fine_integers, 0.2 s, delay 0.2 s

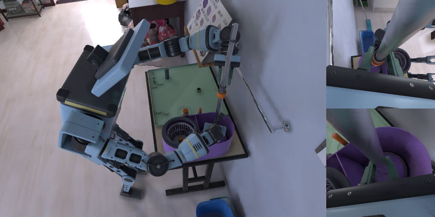R 626 53 907, 10 71 -70, 99 -15 -1, 24. L 630 63 1242, -4 -71 -70, -100 6 1, 33. Base. Camera 511 -683 1959, -15 62 -77, 99 14 -7
62635,5288,90707,-19004,-16290,-7923,2393,62966,6267,124151,17020,-17948,7017,3308,0,0,0

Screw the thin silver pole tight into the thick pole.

62639,5308,90715,-19047,-16328,-7879,65,62965,6337,124360,20040,-15366,8286,3308,-4,-1,1
